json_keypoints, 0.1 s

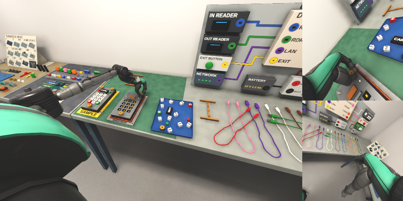R 288 -400 362, -1 1 -100, 94 -34 -1, 96, tips 15 -12 123, 21 106 124, 4 106 125, -13 107 122, -28 104 102. L 573 439 47, 1 -1 -100, -99 14 -1, 6, tips 16 -36 123, 22 -49 121, 7 -63 125, -10 -43 56, -22 -42 51. Base. Camera 96 45 505, 64 43 -64, 54 -84 -3
{"right": {"points": [289.1, -400.6, 482.0, 233.4, -380.1, 362.7, 342.6, -419.2, 361.4], "thumb": [15.0, -12.0, 123.1], "index": [21.1, 105.7, 124.2], "middle": [4.0, 106.3, 125.3], "ring": [-12.5, 106.7, 121.6], "little": [-28.1, 104.4, 102.2]}, "left": {"points": [572.4, 439.7, 167.1, 560.5, 440.3, 47.0, 585.9, 436.8, 47.3], "thumb": [16.0, -35.5, 123.4], "index": [22.4, -49.2, 121.0], "middle": [7.2, -63.1, 125.2], "ring": [-10.4, -43.2, 56.1], "little": [-21.9, -41.6, 50.7]}, "base": [0.0, 0.0, 0.000]}

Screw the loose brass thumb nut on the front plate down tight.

{"right": {"points": [289.9, -398.8, 482.4, 234.1, -378.5, 363.1, 343.3, -417.5, 361.8]}, "left": {"points": [573.3, 444.5, 166.0, 563.8, 444.5, 45.9, 583.8, 441.8, 46.1], "thumb": [7.2, -61.2, 110.8], "index": [22.1, -51.8, 121.9], "middle": [5.8, -45.5, 117.2], "ring": [-10.7, -42.7, 55.7], "little": [-21.4, -41.4, 50.9]}, "base": [0.1, 0.1, 0.000]}
